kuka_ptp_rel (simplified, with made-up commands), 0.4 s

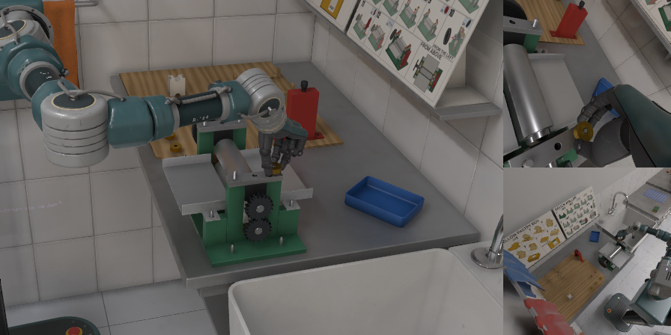R joints 113 86 -114 100 107 -55 -27, 493 -378 1029, -1 0 -100, 81 58 0, 20, tips 15 28 124, 25 62 125, 6 64 125, -10 42 56, -22 42 51. Torso joints 722. Base. Camera -12 -1479 1739, 33 79 -51, 93 -35 6

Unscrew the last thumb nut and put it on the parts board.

PTP_REL {A1 -3.97, A2 -12.93, A3 -0.71, A4 -19.76, A5 22.10, A6 -23.00, A7 -49.96}
GRIP(5.5)
